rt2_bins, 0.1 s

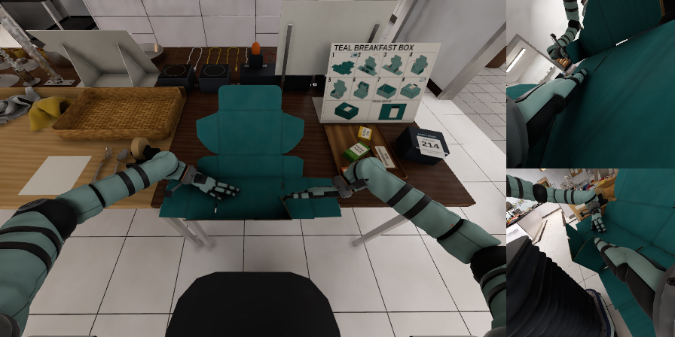R 326 -151 842, -80 42 -43, 55 79 -25, 24, tips 46 87 62, 22 120 81, 3 128 85. L 446 127 741, -6 -35 -94, 17 92 -35, 25, tips 46 -87 63, 23 -120 81, 4 -129 85. Base. Head 0 47. Camera 137 -1 1351, 57 0 -82, 0 -100 0

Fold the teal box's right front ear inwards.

0 124 133 128 128 133 135 176 128 128 128 128 128 128 128 128 128 128 128 128 128 128 128 224 128 128 128 128 128 128 128 128 128 128 128 128 128 128
